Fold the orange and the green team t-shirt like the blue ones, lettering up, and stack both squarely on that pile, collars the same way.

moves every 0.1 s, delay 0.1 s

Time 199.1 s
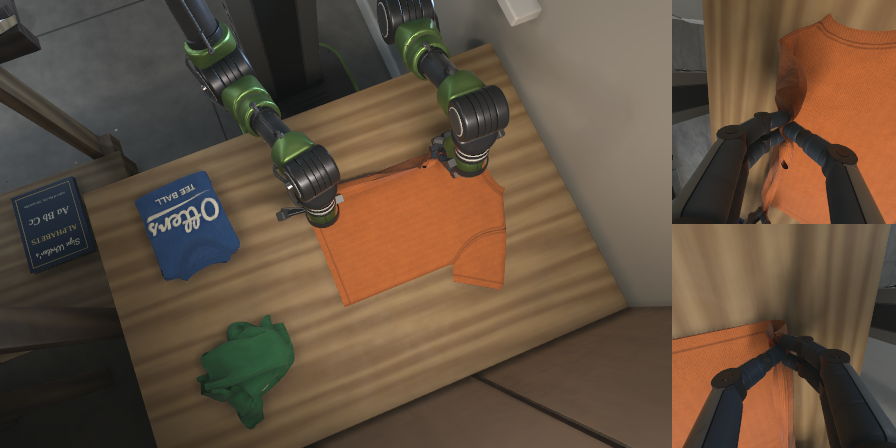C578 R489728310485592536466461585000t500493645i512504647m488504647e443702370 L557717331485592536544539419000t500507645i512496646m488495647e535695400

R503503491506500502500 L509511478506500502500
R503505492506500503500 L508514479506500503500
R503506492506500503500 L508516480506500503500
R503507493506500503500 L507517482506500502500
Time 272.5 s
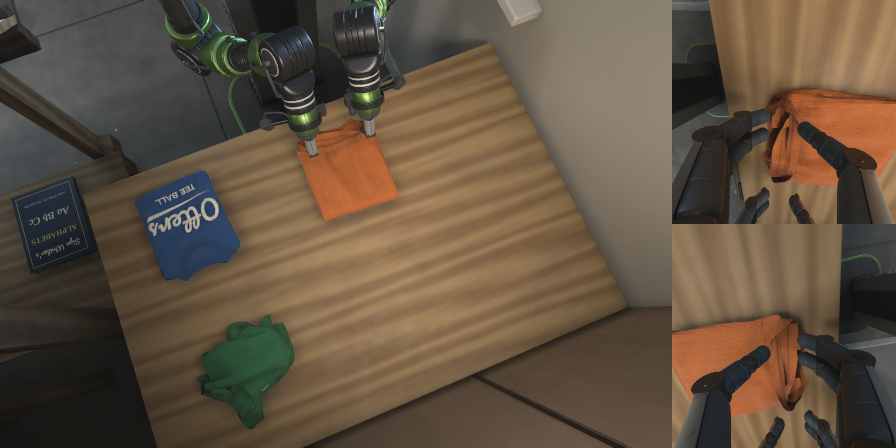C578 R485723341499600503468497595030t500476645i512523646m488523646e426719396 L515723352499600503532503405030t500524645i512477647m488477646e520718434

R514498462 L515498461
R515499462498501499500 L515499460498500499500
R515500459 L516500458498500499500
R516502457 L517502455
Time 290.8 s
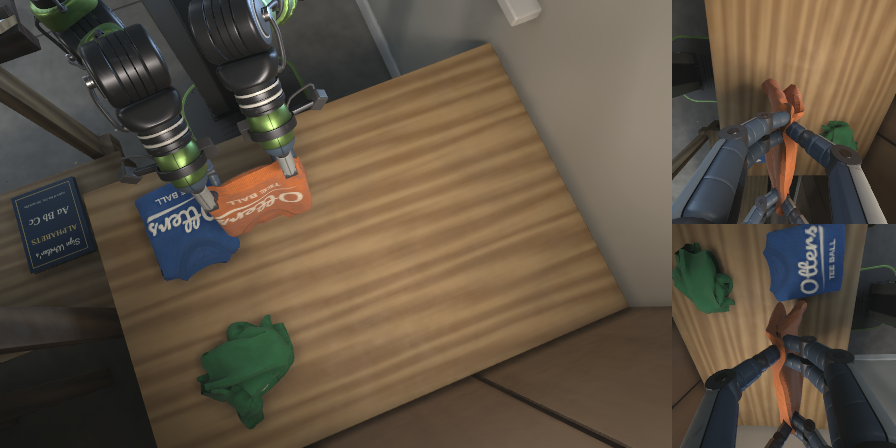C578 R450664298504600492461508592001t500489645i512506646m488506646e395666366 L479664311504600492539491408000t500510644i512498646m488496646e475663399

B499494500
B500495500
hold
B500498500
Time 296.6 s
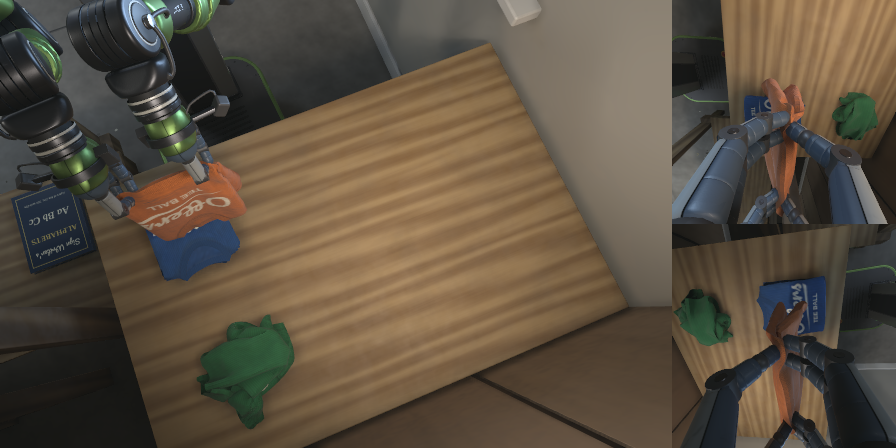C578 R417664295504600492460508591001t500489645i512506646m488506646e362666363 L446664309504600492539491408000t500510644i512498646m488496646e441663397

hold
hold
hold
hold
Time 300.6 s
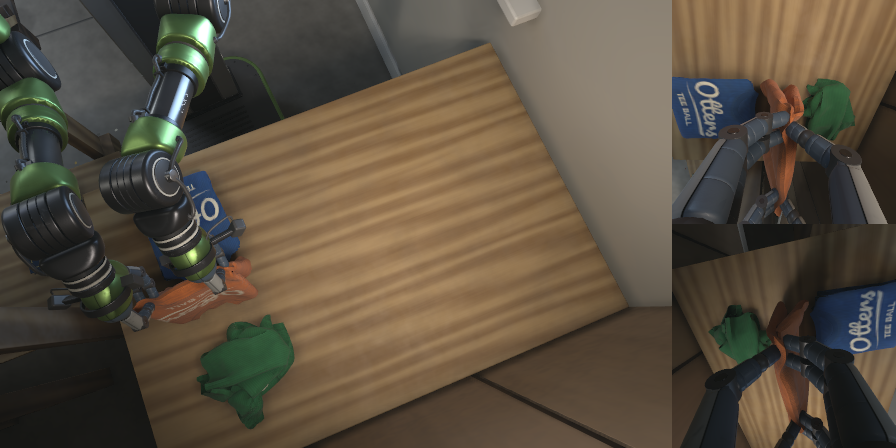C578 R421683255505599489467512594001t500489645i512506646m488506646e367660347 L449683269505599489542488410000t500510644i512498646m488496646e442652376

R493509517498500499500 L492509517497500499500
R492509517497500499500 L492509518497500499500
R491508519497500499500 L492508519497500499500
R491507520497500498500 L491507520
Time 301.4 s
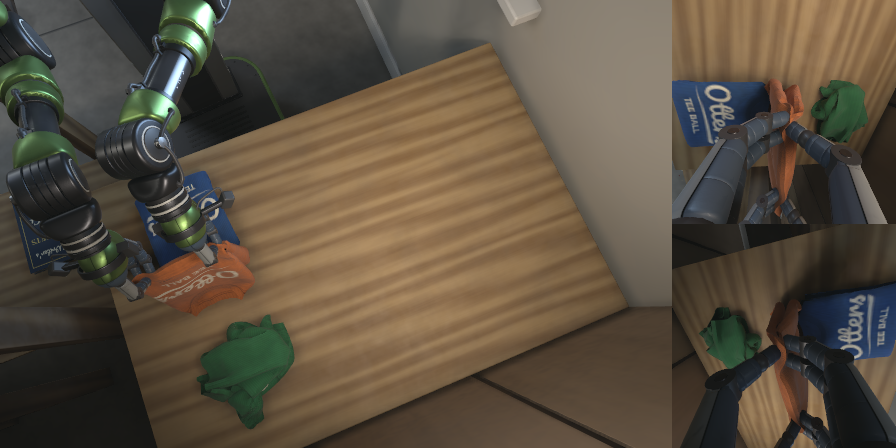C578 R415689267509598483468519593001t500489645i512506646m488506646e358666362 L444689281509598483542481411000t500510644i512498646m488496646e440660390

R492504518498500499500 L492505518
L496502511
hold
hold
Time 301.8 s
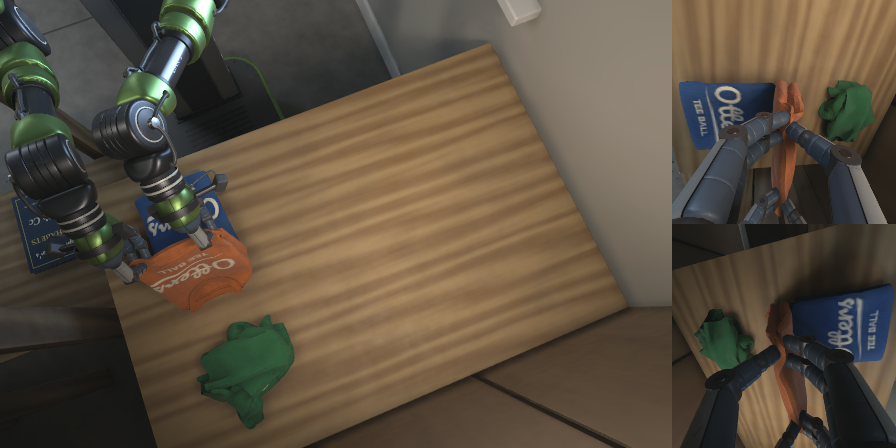C578 R413690272510598481468521592001t500489645i512506646m488506646e355667366 L441690286509598481541479411000t500510644i512498646m488496646e439662395

R500500501
hold
hold
hold
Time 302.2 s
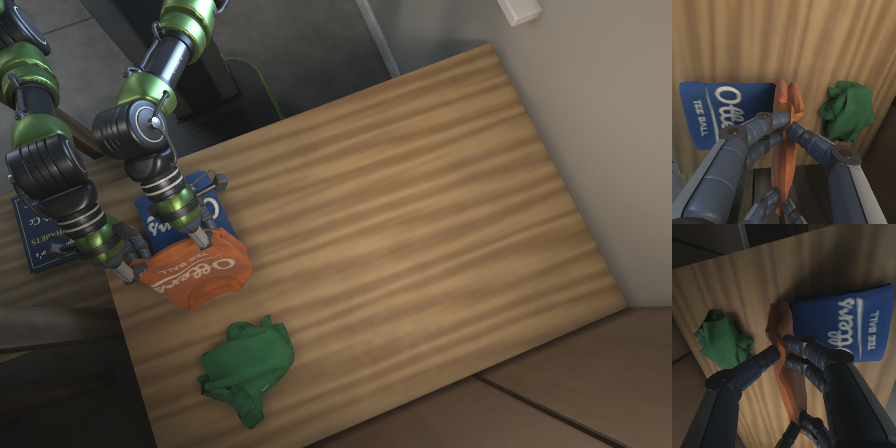C578 R413691272510598482468521592001t500489645i512506646m488506646e355667366 L441691286509598482541479411000t500510644i512498646m488496646e439662395

R500499503 L500499503
hold
hold
hold
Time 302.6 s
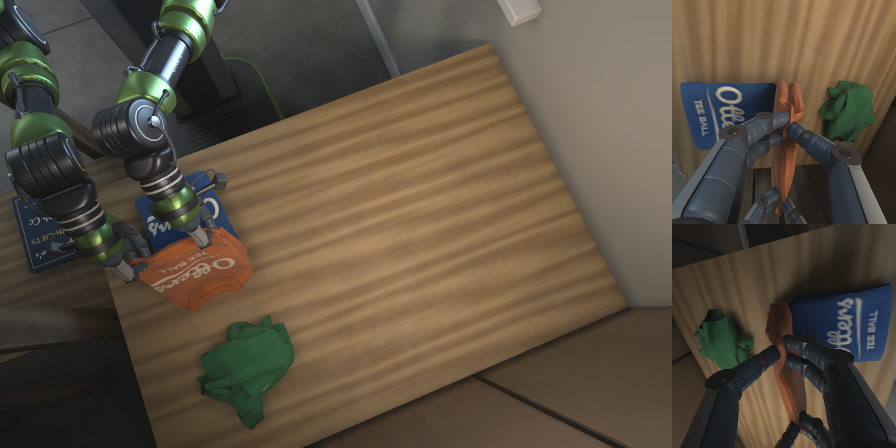C578 R413691272509598482468521592001t500489645i512506646m488506646e355667367 L441691286509598482541479411000t500510644i512498646m488496646e439662395

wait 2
R496501509498500500500 L497502509498500499500
R492504516497501499500 L493505516497500499500
R489507522496501498500 L490508522496500498500
R488509524496500498500 L489508524496500498500
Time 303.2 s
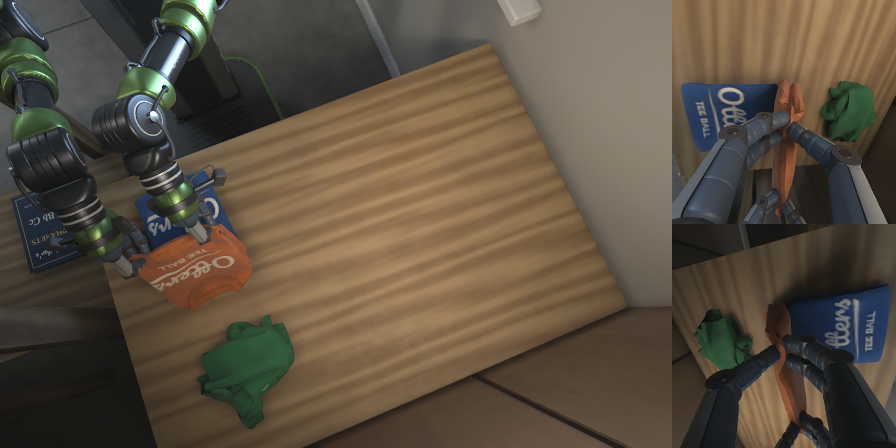C578 R411692276510597479469523592000t500489645i512506646m488506646e352668371 L440692290510597479541477412000t500509644i512498646m488496646e439664400

R488510524495500498500 L489510524496500498500
R489511523495500498500 L489511524496500498500
R489512523496500498500 L490513523496500498500
R490512523496500498500 L490513523495500498500
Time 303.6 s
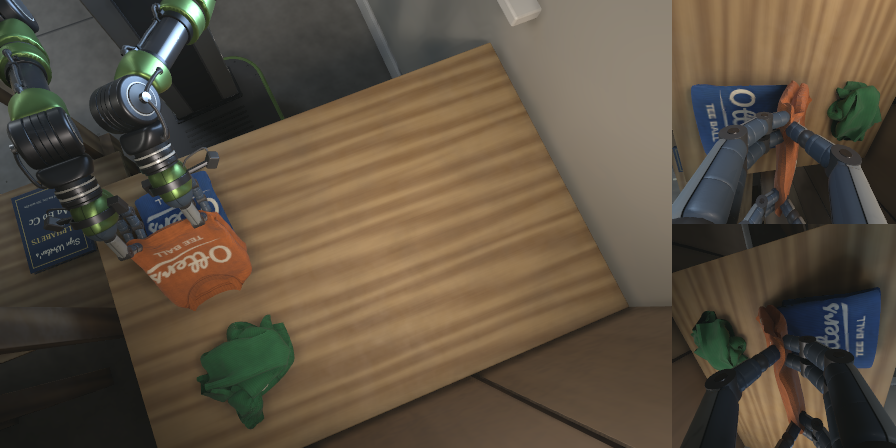C578 R407695283513596474469528591000t500489645i512506646m488506646e345669381 L436695297513596475540472413000t500509644i512498646m488496646e439666409

R489514523496500498500 L490514523495500498500
R490514523495500498500 L489514523495500498500
R489515523495500498500 L490515523496500498500
R490516522496500498500 L490516523496500498500
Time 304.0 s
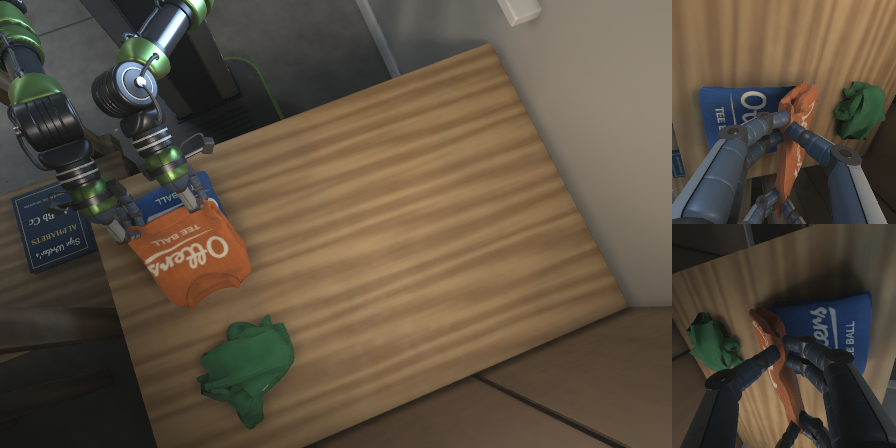C578 R404700290515594470470533589000t500489645i512506646m488506646e338668390 L433700304515594470540466415000t500509644i512498646m488496646e440668418

R490517522496500498500 L491518522496500498500
R490518521496500498500 L490518522496500498500
R490519521496500498500 L491519521496500498500
R490519521496500498500 L490519521496500498500
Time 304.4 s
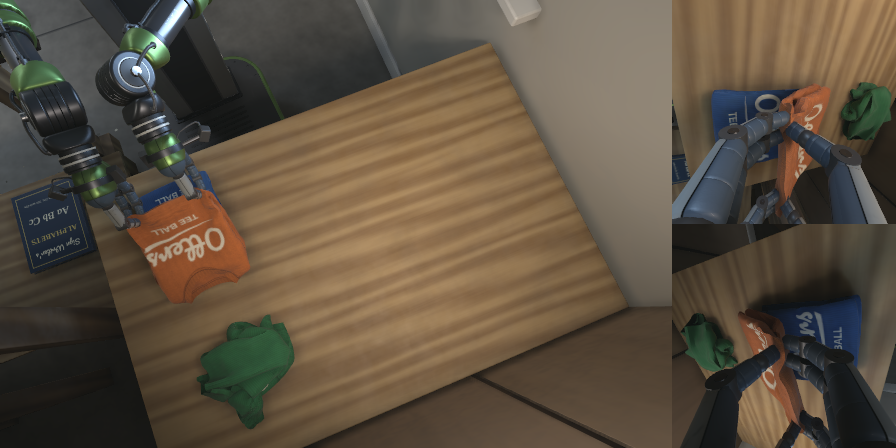C578 R401706296517592466471538588000t500489645i512506646m488506646e332666398 L429706310517592466539462416000t500509644i512498646m488496646e442669425

R490519521496500498500 L491519521496500498500
R491520521496500498500 L491520521496500498500
R491520520496500498500 L491519520496500498500
R491520519496500498500 L491520519496500499500
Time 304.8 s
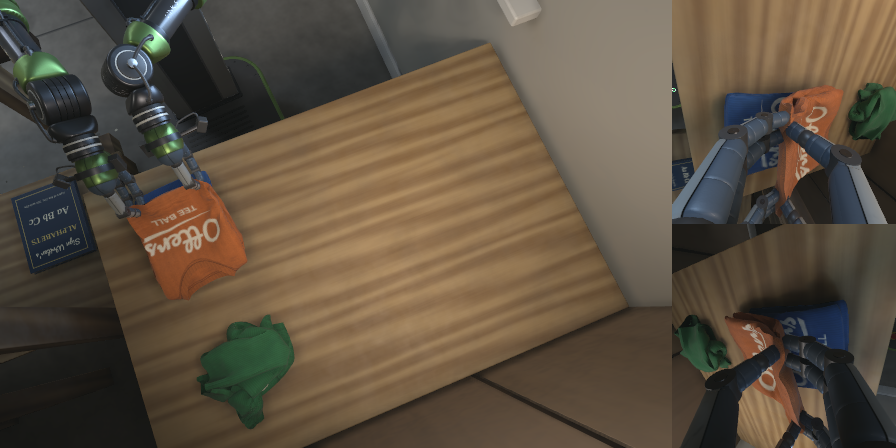C578 R398712303519590462472542586000t500489645i512506646m488506646e325664404 L427712317519590462538457418000t500509644i512498646m488496646e444669431

R491519519496500498500 L491519518496500499500
R492519518496500498500 L492519517496500499500
R493517516 L493517516497500498500
R493516515497500499500 L494516515498500499500
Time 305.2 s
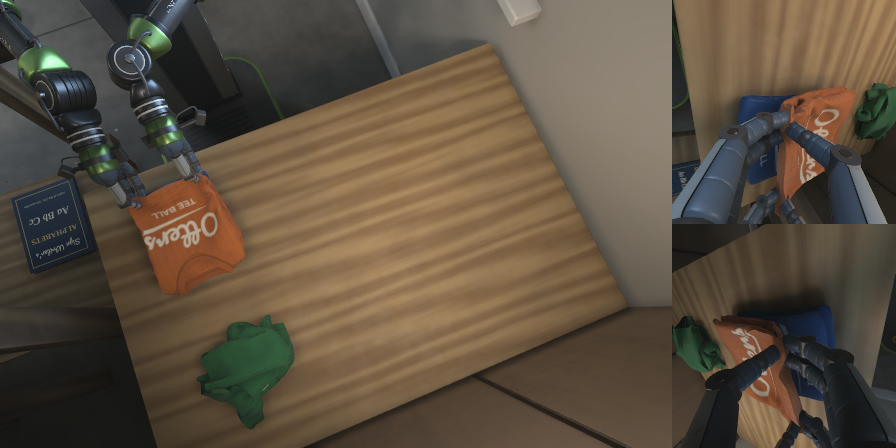C578 R395718308520588458473546584000t500489645i512506646m488506646e320662407 L424718322521588458537453420000t500509644i512498646m488496646e446669435

R494514513 L495514514498500499500
R494513513498500499500 L495513512498500499500
R495511511498500499500 L495512511498500499500
R496510510498500499500 L495510510498500499500
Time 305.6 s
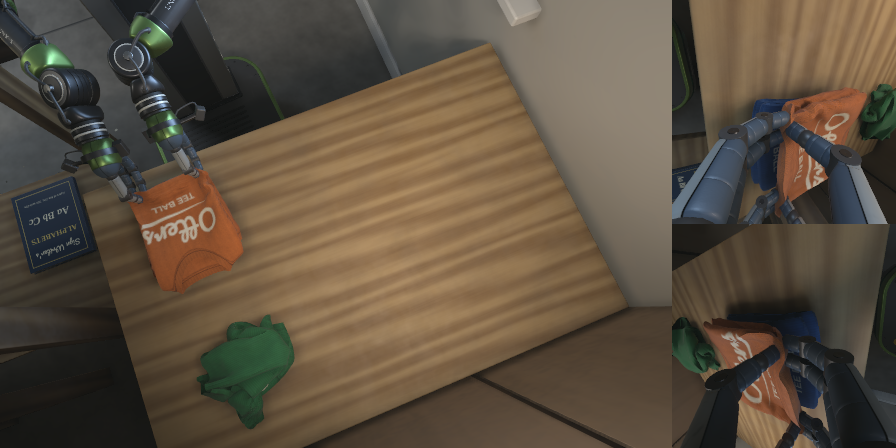C578 R393723312521587456473549583000t500489645i512506646m488506646e316660409 L422723326522587456537451421000t500509644i512498646m488496646e448669437

R497507507 L497507508
hold
hold
hold
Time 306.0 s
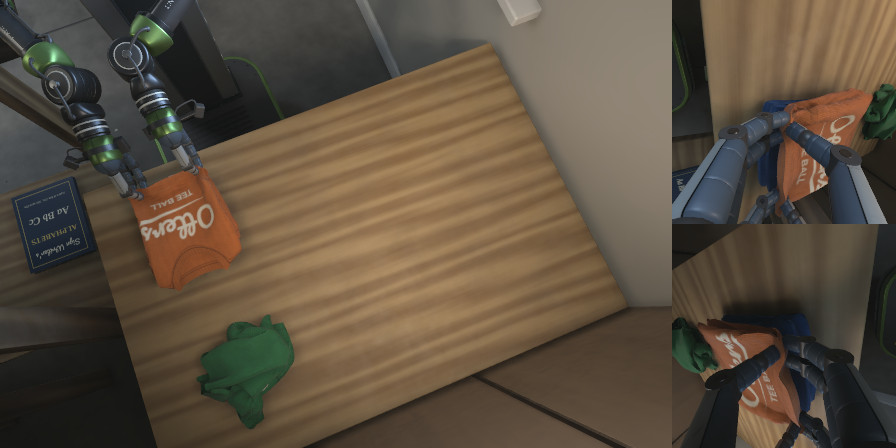C578 R392725313522587455473550583000t500489645i512506646m488506646e315660409 L421725327522586455536450422000t500509644i512498646m488496646e449668437

hold
hold
hold
R500500499 L500500500
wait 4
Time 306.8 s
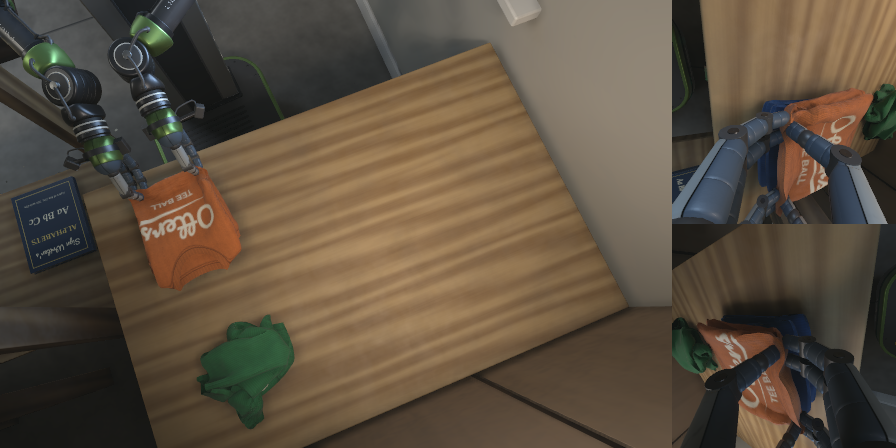C578 R392725313522587455473550583000t500489645i512506646m488506646e315660409 L421725327522586455536450422000t500509644i512498646m488496646e448668437

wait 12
R499500501 L500501501
R499501502 L500501502
R499501503 L499502503
R499502504 L499502504
R499502504 L499502504
R499502504 L500502504
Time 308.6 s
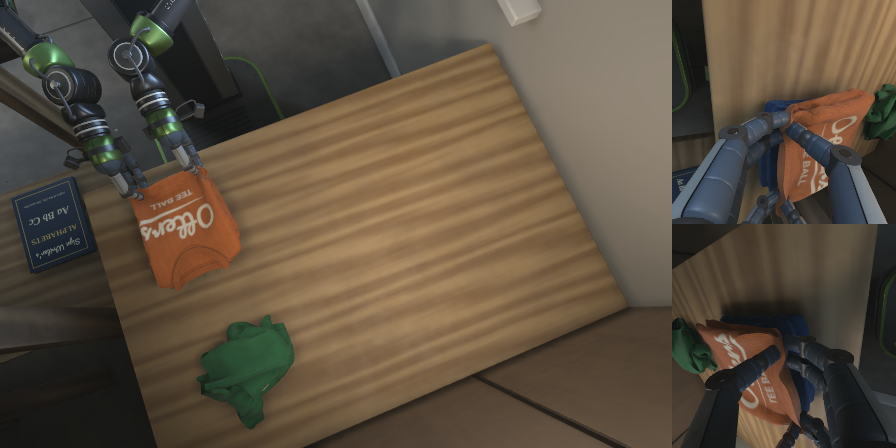C578 R392725314522587455473550583000t500489645i512506646m488506646e315659409 L421726328522586455536450422000t500509644i512498646m488496646e449668437

hold
L500501502
hold
hold
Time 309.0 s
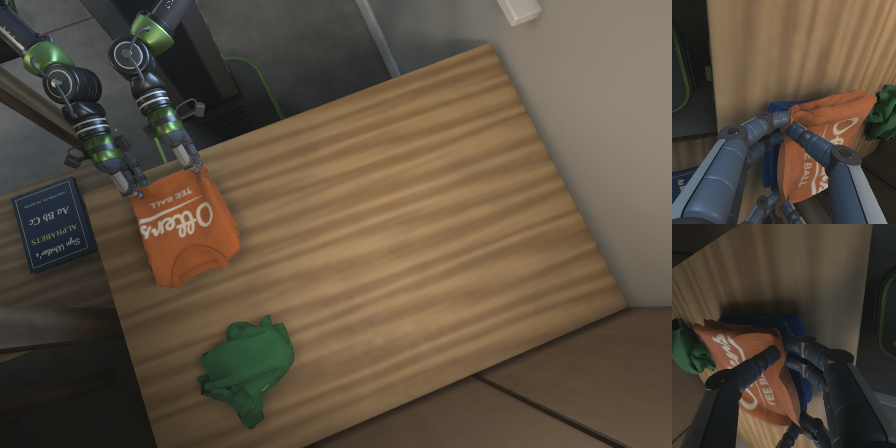C578 R392726314522587455473550583000t500489645i512506646m488506646e314659409 L421726329522586455536450422000t500509644i512498646m488496646e449668438

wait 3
R500499501501500500500t500521489i500485492m500485493 L500500501501500501500t500480490i500515492m500516492
R500499502502500501500t500510495i500496497m500496497 L500500501502500502500t500491495i500503497m500504496
Rt500493499i500512500m500512500 L500499502503500502500t500509500i500485500m500487500
R500499502502500501500t500483501i500519501m500520501 L499499502503500502500t500519501i500475501m500482500
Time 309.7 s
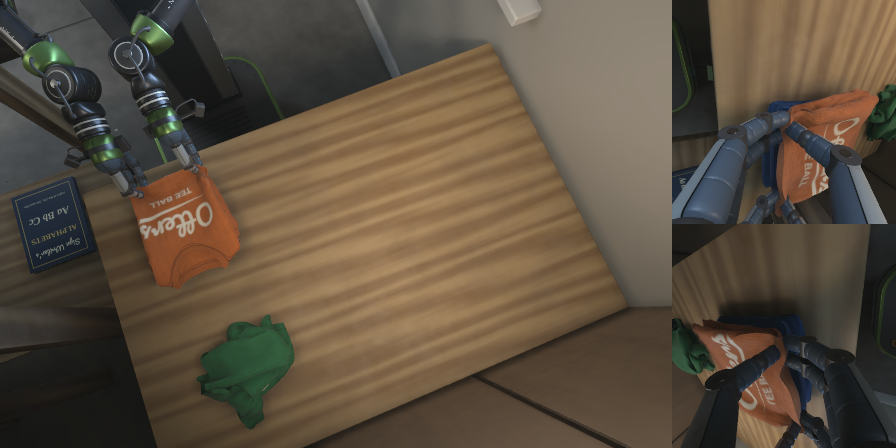C578 R392726315521587456473548583004t500488644i512509646m488509646e314659409 L421726329521587456537452421000t500510643i512495645m488492646e449668438

R500499502503499501500t500480502i500521501m500521501 L499498502503500501500t500522502i500475501m500477501
R500498502503499501500t500486501i500514500 L499498502503500502500t500515501i500485501m500485501
R499498503503500502500t500495500i500506500m500506500 L499498502503500501500t500505500
R499498503503500502500m500501500 L499498503503500502500m500498500
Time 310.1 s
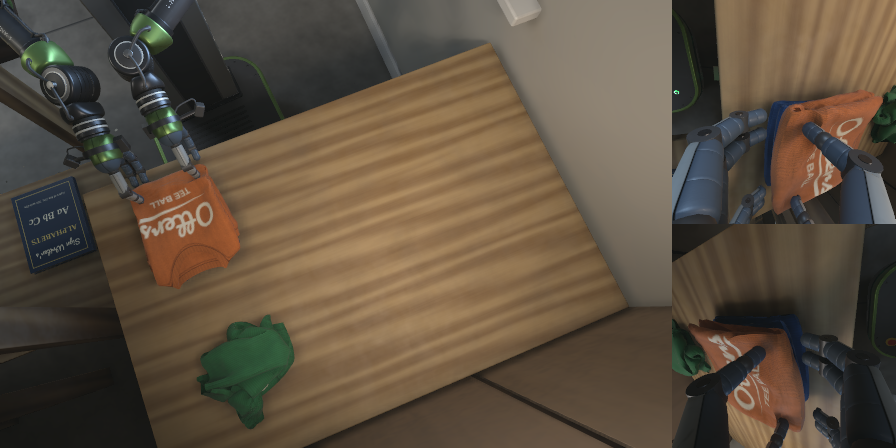C578 R392726315520589459472545585041t500470645i512528646m488529647e315659409 L420726329520589459538455419041t500530645i512472646m488472647e449668438

R499497504t500501500 L498497504503500501500t500499500
R499496504503500501500 L498496504503500502500
R498495505503500501500 L498495504
R498493505503500502500 L498493504503500501500
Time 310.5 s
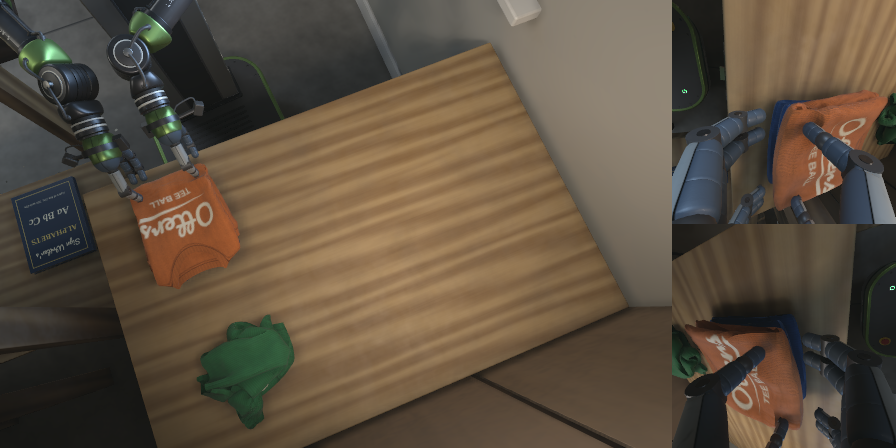C578 R391725316519591462471542586041t500471645i512528647m488528647e314659409 L420725330518591462539458418040t500529645i512472647m488472647e449668438

R498491503504500502500 L499491504504500502500
R499489502505500502500 L499489503505500502500
R499488501506500503500 L500488502506500503500
R500486501506500503500 L500486501506500503500
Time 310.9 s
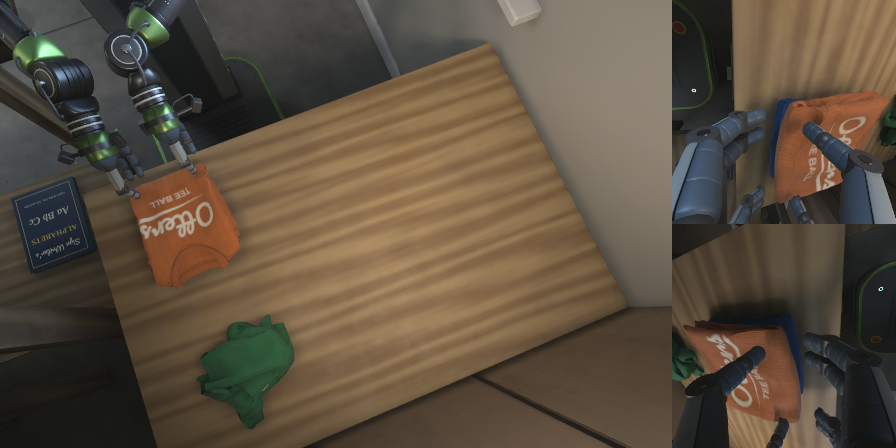C578 R391722317517593467471537588040t500471645i512528647m488528647e315659410 L419722331516593467539463416040t500529645i512472647m488472647e449668438

R500484501506500503500 L500484501506500503500
R501482501506500503500 L500482501506500503500
R500480502506500503500 L500480501506500503500
R500480501506500503500 L500480501506500503500
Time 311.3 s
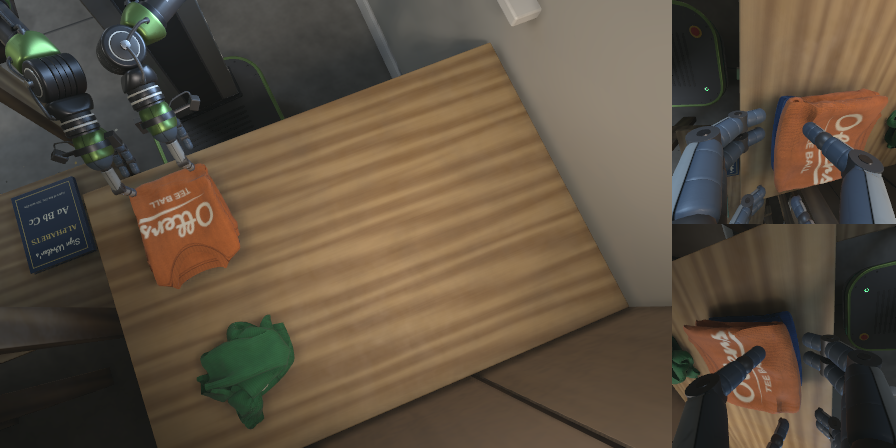C578 R391716318513595473469530590040t500471645i512528647m488528647e317660409 L419717332513595473541470414040t500529645i512472647m488472647e448669437

R500484501 L500484500
R500491501503500501500 L500491501503500501500
hold
L500499501
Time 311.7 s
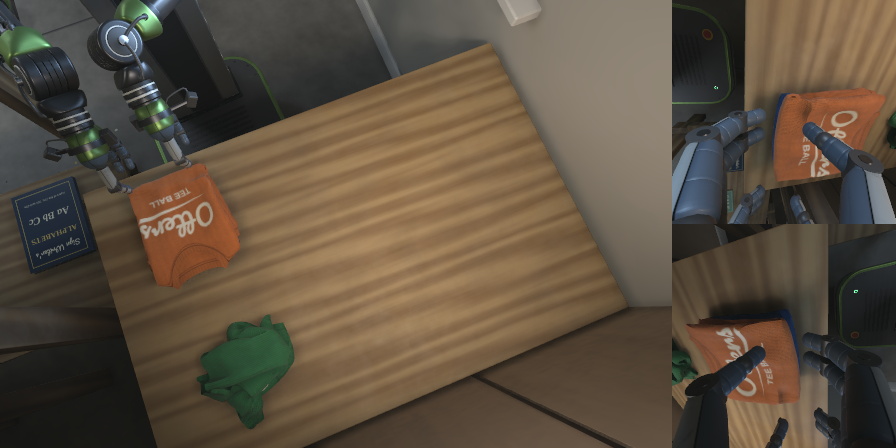C578 R390713318512597477469526592040t500471645i512528647m488528647e318661409 L419713332511597477541475412040t500529645i512472647m488472647e447669436

hold
hold
R507492487t500491500i500509500m500508500
R514486473t500490500i500510500m500510500
R519480461500501500500
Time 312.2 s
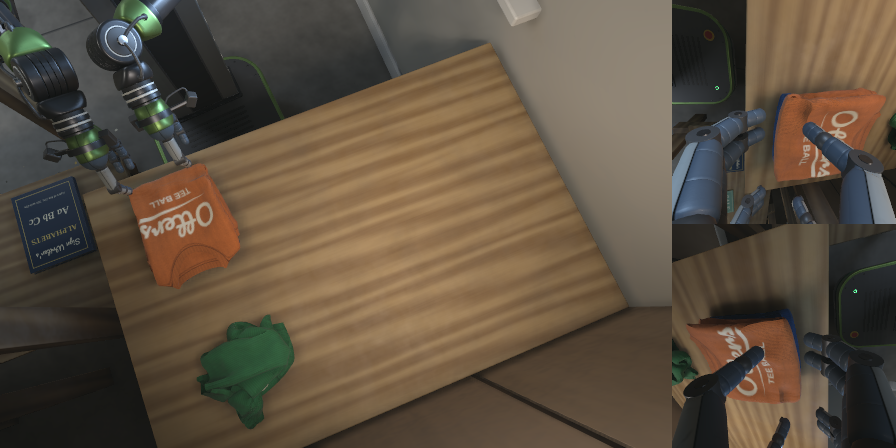C578 R392711315512597477469526592052t500465645i512534647m488534647e321662407 L419713332511597477541475412040t500529645i512472647m488472647e447669436

R521479457
R521479456
R521480456500501500500
R521482456
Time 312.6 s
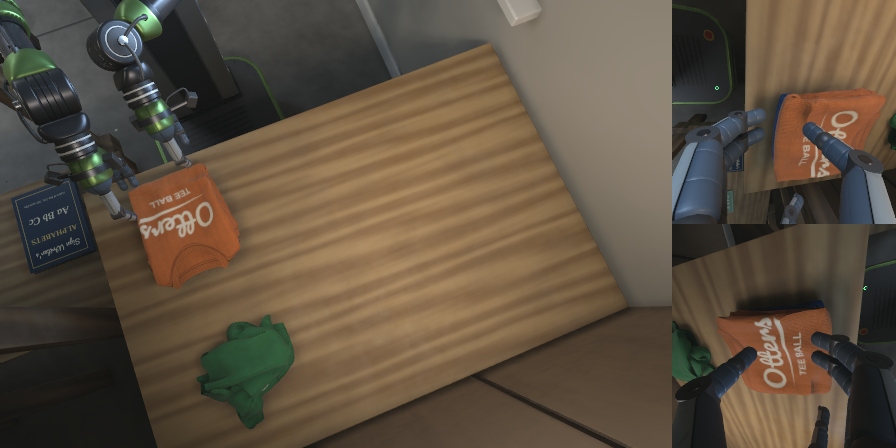C578 R399705301511597477470525592060t500461645i512538647m488538647e333667396 L419713332511597477541475412040t500529645i512472647m488472647e447669436

R521485457499502500500
R521488456
R522492456
R522495455499501499500
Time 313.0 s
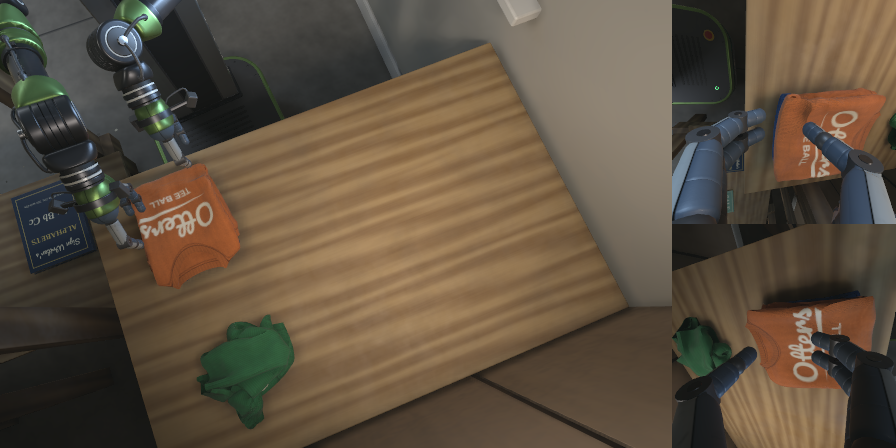C578 R406701286511597477471526592060t500461645i512538647m488538647e344669383 L419713332511597477541475412040t500529645i512472647m488472647e447669436

R522497455499501499500
R522498455498502499500
R523498455498502499500
R524499456
